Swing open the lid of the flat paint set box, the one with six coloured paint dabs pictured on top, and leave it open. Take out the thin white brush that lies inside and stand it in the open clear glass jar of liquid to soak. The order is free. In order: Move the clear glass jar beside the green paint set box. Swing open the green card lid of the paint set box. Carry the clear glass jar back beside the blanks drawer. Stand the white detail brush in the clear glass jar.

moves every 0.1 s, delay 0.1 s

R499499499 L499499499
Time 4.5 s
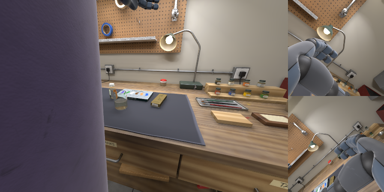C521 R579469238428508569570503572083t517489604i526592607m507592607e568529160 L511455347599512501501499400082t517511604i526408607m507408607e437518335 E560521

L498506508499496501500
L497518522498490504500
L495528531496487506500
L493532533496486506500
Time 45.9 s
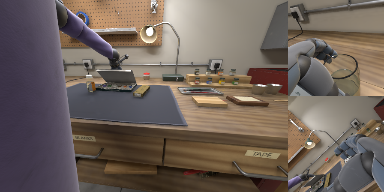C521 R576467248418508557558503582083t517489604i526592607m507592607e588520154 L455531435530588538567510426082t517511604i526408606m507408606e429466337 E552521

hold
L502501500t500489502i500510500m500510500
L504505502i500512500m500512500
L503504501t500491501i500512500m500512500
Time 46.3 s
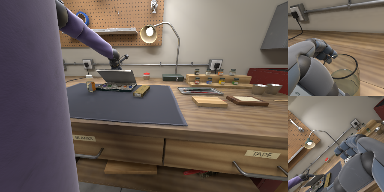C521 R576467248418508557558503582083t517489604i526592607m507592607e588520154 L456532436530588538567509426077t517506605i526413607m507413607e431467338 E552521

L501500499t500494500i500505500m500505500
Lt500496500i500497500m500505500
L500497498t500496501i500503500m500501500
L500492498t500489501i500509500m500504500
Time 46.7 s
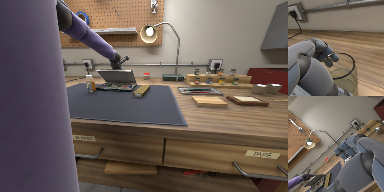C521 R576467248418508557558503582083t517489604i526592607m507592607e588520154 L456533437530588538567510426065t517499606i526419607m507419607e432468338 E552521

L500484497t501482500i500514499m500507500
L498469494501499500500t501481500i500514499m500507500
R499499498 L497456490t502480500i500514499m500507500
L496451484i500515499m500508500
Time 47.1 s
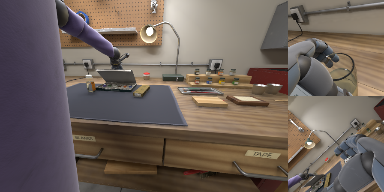C521 R576467248418508557558503582083t517489604i526592607m507592607e588519154 L456524435529587539567510427061t516498606i526421607m507421607e426462336 E552521

L496453478t503481499
L496457474i500514499
L495461470
L493466465e465518488
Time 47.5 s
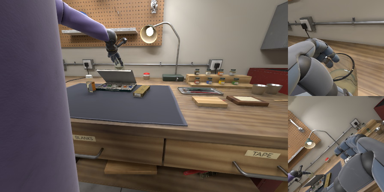C521 R575467248418508557558503582083t517489604i526592607m507592607e588520154 L455506426530587539567510426061t516498606i526421607m507421607e411459330 E552521

L493471461e466538489
L492481458499501500500
L492488454499502501500
L493495452500503501500t502482500i500513499m500506500e491560488
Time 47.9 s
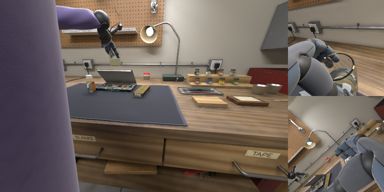C521 R575467248418508557558503582083t517489604i526592607m507592607e588520154 L453496410530587538566510425061t516498606i526421607m507421607e399482325 E552521

L492499451500502500500i500512499e493551485
L490504452500502500500t502483500e492541482
L491509453500502500500e493537480
L492516455500502501500t503482500
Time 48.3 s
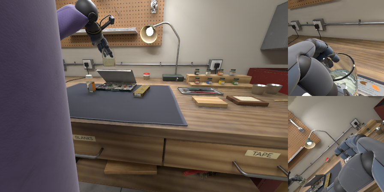C521 R576467248418508557557503582083t517489604i526592607m507592607e588519154 L450497389532587538563510423061t516498606i526421607m507421607e396502317 E552521

L493522457499502501500
L493525460499502500500
L494527462499503500500
L494529466e490525466
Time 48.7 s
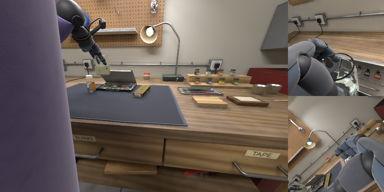C521 R576468249418508557558503582083t517489604i526592607m507592607e588520154 L447508370533587536560510421061t517498606i526421607m507421607e393518304 E552521

L495530471500502500500e490520465
L496530478e492516468
L497526484
L498523489
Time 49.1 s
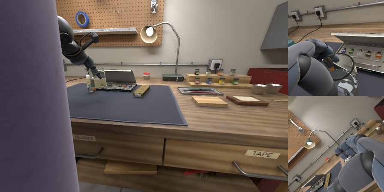C521 R576467248418508557558503582083t517489604i526592607m507592607e588520154 L446520361534587535559510420061t517498606i526421607m507421607e390525290 E552521

L499520493
L499511496
hold
hold
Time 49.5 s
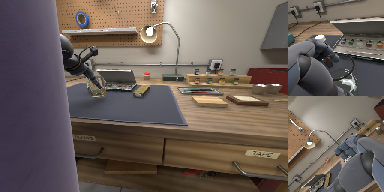C521 R576467249418508557558503582083t517489604i526592607m507592607e588519154 L445527358534587535559510420061t517498606i526421607m507421607e389527285 E552521

hold
L500504499
L501509499
L501509500
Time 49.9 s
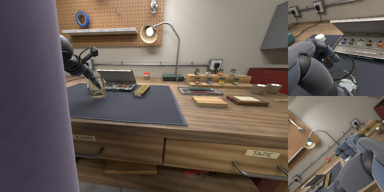C521 R576467249418508557558503582083t517489604i526592607m507592607e588519154 L446529358534587535559510420061t517498606i526421607m507421607e390528283 E552521

L500506500
L500504499e499498499
L500502499
hold
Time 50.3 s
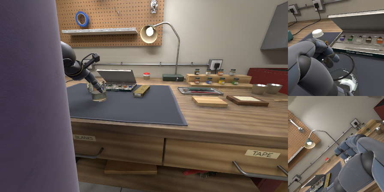C521 R576467248418508557558503582083t517489604i526592607m507592607e588519154 L446532359534587535559510420061t517498606i526421607m507421607e389528282 E552521

hold
hold
L500501500t500491501i500506500m500503500
Lt499500500i500499500m500499500
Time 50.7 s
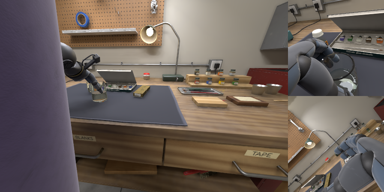C521 R576468249418508557558503582083t517489604i526592607m507592607e588520154 L446532359534587536559510420061t517499606i526421607m507421607e389528282 E552521

Lt500502500i500498500m500498500
Lt501504500i500496500m500496500
Lt501509499i500489500m500490500
Lt500510498i500489500m500489500
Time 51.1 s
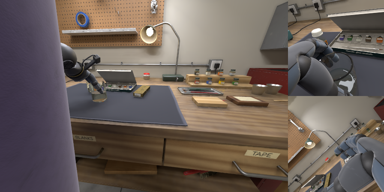C521 R576468249418508557558503582083t517489604i526592607m507592607e588520154 L446533359534587535559510420069t517503606i526418607m507418607e390528282 E552521

hold
hold
hold
hold
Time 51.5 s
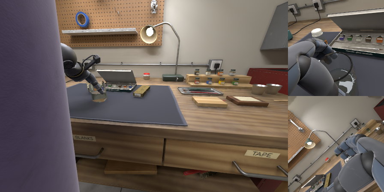C521 R576468249418508557558503582083t517489604i526592607m507592607e588520154 L446533359534587535559510420082t517511604i526408607m507408607e390528282 E552521

hold
hold
hold
hold
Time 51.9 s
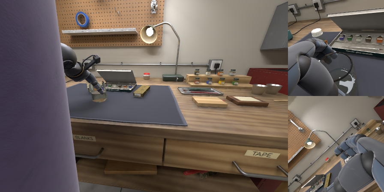C521 R576468249418508557558503582083t517489604i526592607m507592607e588520154 L446533359534587535559510420082t517511604i526408607m507408607e390528282 E552521

hold
hold
hold
hold
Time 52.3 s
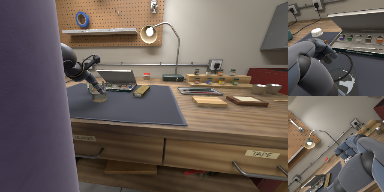C521 R576468249418508557558503582083t517489604i526592607m507592607e588520154 L446533359534587535559510420082t517511604i526408607m507408607e390528282 E552521

L499489498
L500473498
L501463500501499500500
L503463504501498499500e505489530
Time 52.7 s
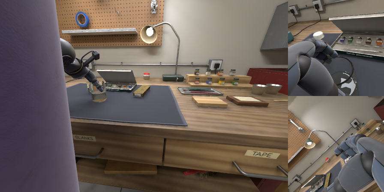C521 R576468249418508557558503582083t517489604i526592607m507592607e588520154 L446526359534587535559510420082t517511604i526408607m507408607e391527288 E552521

L506472510503496495500e507491527
L509486518506493492500
L511496523507491490500
L512499525508490489500
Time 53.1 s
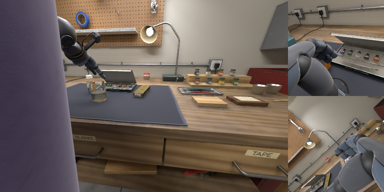C521 R576467249418508557558503582083t517489604i526592607m507592607e588520154 L450516365537582543566509425082t517511604i526408607m507408607e395525297 E552521

L512500525508490489500
L512501524508490489500
L513503525508490490500e517505512
L514506525507491491500e517504512
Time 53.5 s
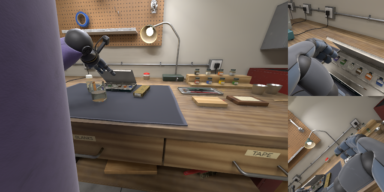C521 R576467249418508557558503582083t517489604i526592607m507592607e588519154 L455517377542569558578505437082t517511604i526408607m507408607e402528302 E552521

L514509524506493492500
L514513521504495494500
L513514519503496496500
L512512517503497496500
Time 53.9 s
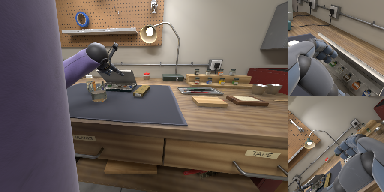C521 R576467248418508557558503582083t517489604i526592607m507592607e588520154 L462522388543561567584501446082t517511604i526408607m507408607e410531305 E552521

L509508512502498497500
L504503505501499499500
hold
hold
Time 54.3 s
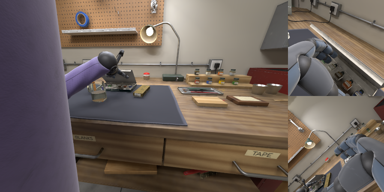C521 R576467248418508557558503582083t517489604i526592607m507592607e588519154 L465525392542558570586500448082t517511604i526408607m507408607e413532306 E552521

hold
hold
hold
hold
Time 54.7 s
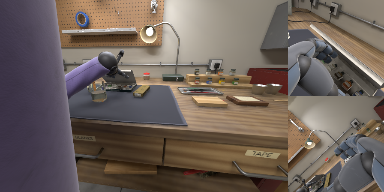C521 R576467248418508557558503582083t517489604i526592607m507592607e588520154 L465525392542558570585500448082t517511604i526408607m507408607e413532306 E552521

hold
hold
hold
hold
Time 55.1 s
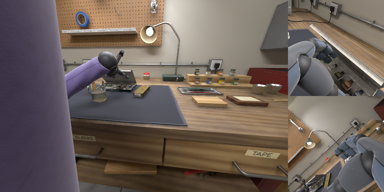C521 R576467248418508557558503582083t517489604i526592607m507592607e588520154 L465525392542558570585500448082t517511604i526408607m507408607e413532306 E552521

hold
hold
hold
hold
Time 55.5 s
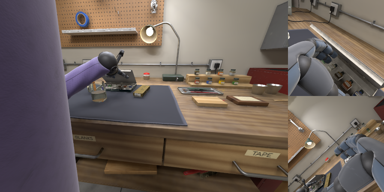C521 R576467248418508557558503582083t517489604i526592607m507592607e588520154 L465525392542558570585500448082t517511604i526408607m507408607e413532306 E552521

hold
hold
hold
hold
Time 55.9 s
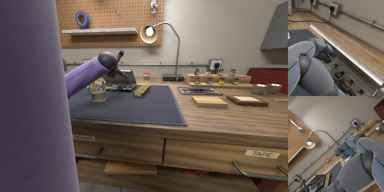C521 R576467248418508557558503582083t517489604i526592607m507592607e588520154 L465525392542558570585500448082t517511604i526408607m507408607e413532306 E552521

hold
hold
hold
hold
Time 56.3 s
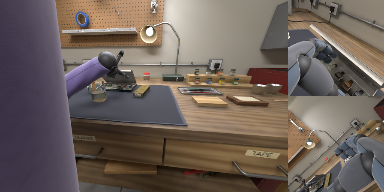C521 R576467248418508557558503582083t517489604i526592607m507592607e588520154 L465525392542558570585500448082t517511604i526408607m507408607e413532306 E552521

hold
hold
hold
hold
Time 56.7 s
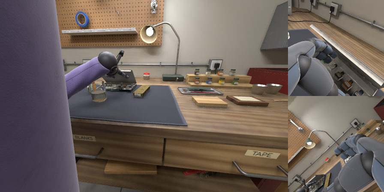C521 R576467248418508557558503582083t517489604i526592607m507592607e588520154 L465525392542558570585500448082t517511604i526408607m507408607e413532306 E552521

hold
hold
hold
hold
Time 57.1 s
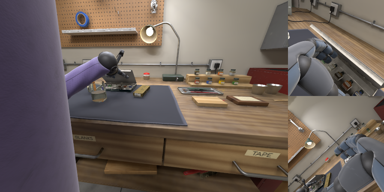C521 R576467248418508557558503582083t517489604i526592607m507592607e588520154 L465525392542558570585500448082t517511604i526408607m507408607e413532306 E552521

hold
hold
hold
hold
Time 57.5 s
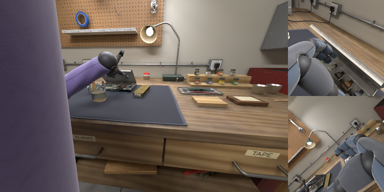C521 R576467248418508557558503582083t517489604i526592607m507592607e588520154 L465525392542558570585500448082t517511604i526408607m507408607e413532306 E552521

hold
hold
hold
hold
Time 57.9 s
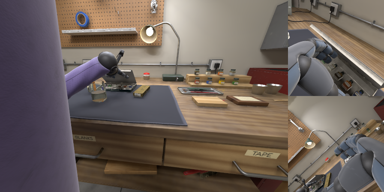C521 R576467248418508557558503582083t517489604i526592607m507592607e588520154 L465525392542558570585500448082t517511604i526408607m507408607e413532306 E552521

hold
hold
hold
hold
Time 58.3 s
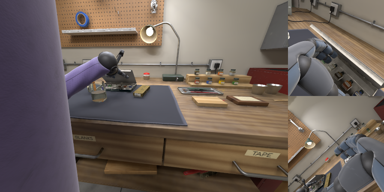C521 R576467248418508557558503582083t517489604i526592607m507592607e588520154 L465525392542558570585500448082t517511604i526408607m507408607e413532306 E552521

hold
hold
hold
hold
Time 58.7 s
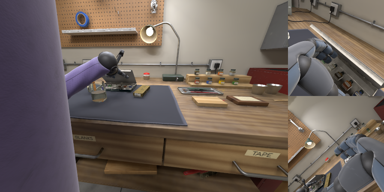C521 R576467248418508557558503582083t517489604i526592607m507592607e588520154 L465525392542558570585500448082t517511604i526408607m507408607e413532306 E552521

hold
hold
hold
hold
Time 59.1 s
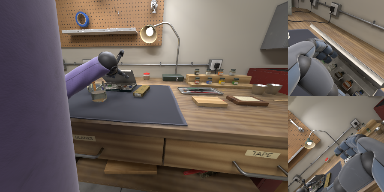C521 R576467248418508557558503582083t517489604i526592607m507592607e588520154 L465525392542558570585500448082t517511604i526408607m507408607e413532306 E552521

L500496504
L501493510e504493510
L501488514499501500500e505489515
L501483516498501501500e506487518
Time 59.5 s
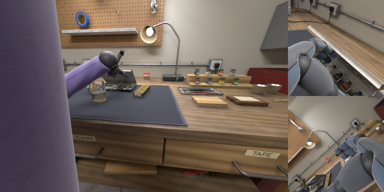C521 R576467249418508557558503582083t517489604i526592607m507592607e588519154 L466523396542558570585500448082t517511604i526408607m507408607e414529310 E552521

L501481519498501502500
L502481522498502502500
L503483525497503502500
L503485528497502502500
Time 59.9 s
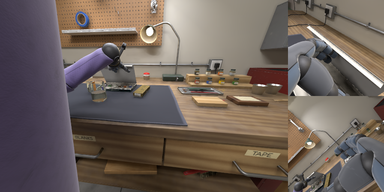C521 R576467248418508557558503582083t517489604i526592607m507592607e588519154 L467516405543561567584501446082t517511604i526408607m507408607e418523318 E552521

L503489529497502502500
L503493529497502502500
L503497530497503502500
L503501530497503502500
